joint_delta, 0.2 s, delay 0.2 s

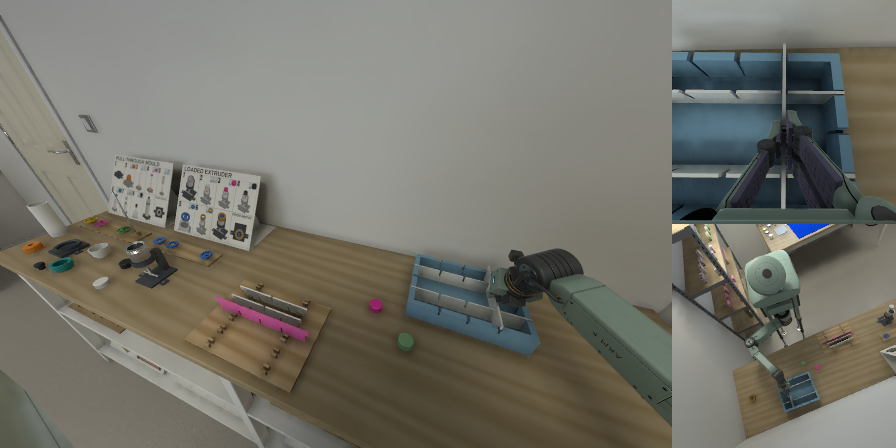R joints 71 91 -85 105 -104 66 31, 824 -150 869, 53 5 -85, 9 -100 0, 3. Torso joints 618. Base. Camera 235 42 1369, 75 40 -53, 47 -88 0

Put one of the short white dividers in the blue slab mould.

R501487483502481488504497 B500500500
